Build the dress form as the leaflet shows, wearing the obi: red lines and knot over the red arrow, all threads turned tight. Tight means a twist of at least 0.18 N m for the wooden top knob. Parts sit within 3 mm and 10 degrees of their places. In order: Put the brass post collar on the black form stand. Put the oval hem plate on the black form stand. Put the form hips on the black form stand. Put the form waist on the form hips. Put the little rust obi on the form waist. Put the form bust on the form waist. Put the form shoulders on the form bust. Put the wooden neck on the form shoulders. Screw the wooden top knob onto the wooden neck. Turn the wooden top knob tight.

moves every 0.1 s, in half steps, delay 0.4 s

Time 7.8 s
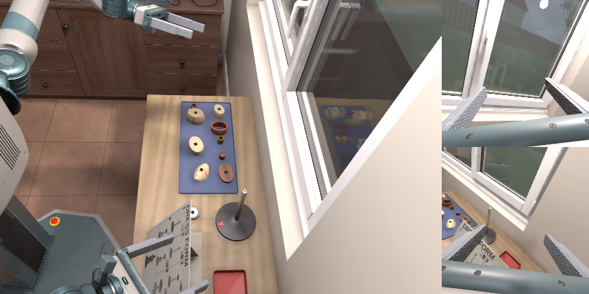C554 R497697311576543548560482422128e410735240 L497661469594504466473450417128e362668537

L510526409469538511500
L504536402472542516500
L498546400474542522500
L491560397479544526500
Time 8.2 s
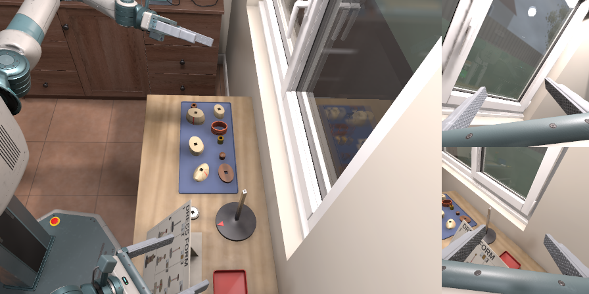C554 R497697311576543548560482422128e410735240 L502663455586496449459434437128e372672537

L484574396484544533500
Re498500499 L478586396489544537500e577522482
L475602399497544544500e577520480
L470620401501544550500e581522477
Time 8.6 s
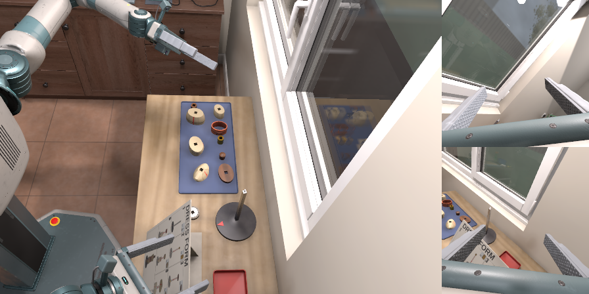C554 R497697311576543548560482422128e410735240 L502669441574495433455422456128e383676536

L468630411508540553500e581520473
L464636420514536555500e579520470
L461644432521530559500
L460652445527526561500
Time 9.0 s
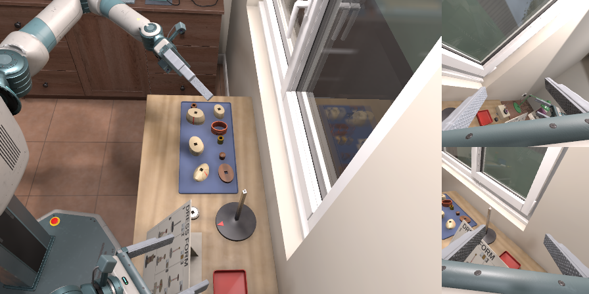C554 R497697311576543548560482422128e410734239 L499684425555506417464411470128e395679533

L459656457533520561500e575508466
L463660474540514560500e574510463
L466662488545508560500e572512461
L470658505551502556500e571504460
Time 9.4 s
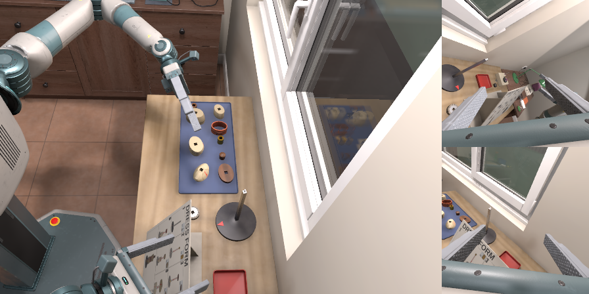C554 R497697311576543548560482422128e410734239 L493710412531530410491406466128e407682529

L473652517555498551500e572500456
L475642529562494545500e571500454
L481630542569494537500
L489612554575492529500
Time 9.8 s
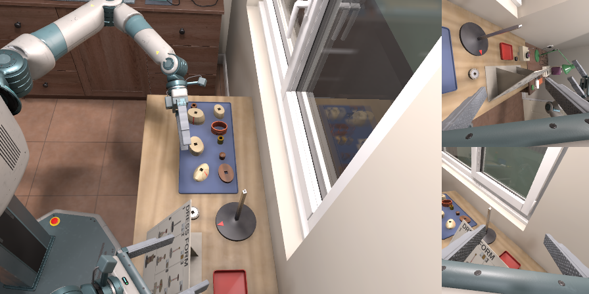C554 R497697311576543548560482422128e410734239 L488736410512558419518419445128e418683523

L504594569579488519500
L521574580580482509500
L537556589577476502500
L549540592573470496500
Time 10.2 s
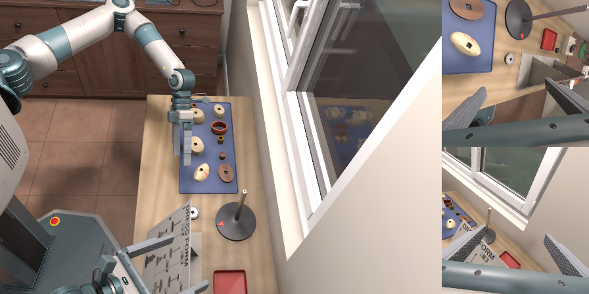C554 R497697311576543548560482422128e410734239 L485755415500581441534445424128e429683516

L557526593567466489500
L560514590561464482500
L564502587557462476500
L564488581552464474500
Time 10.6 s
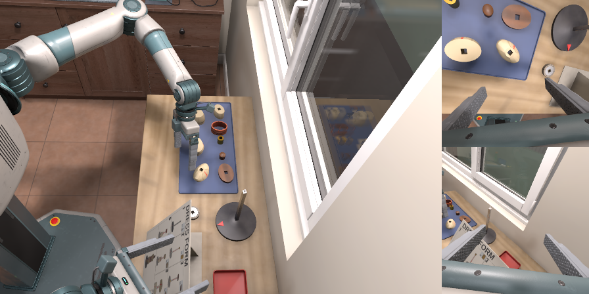C554 R497697311576543548560482422128e410734239 L491767431501599484547486413128e439678508

L563478573547466470500
L561470566543468468500
L559464557537472468500e529484460
L555460551533474468500e526480463
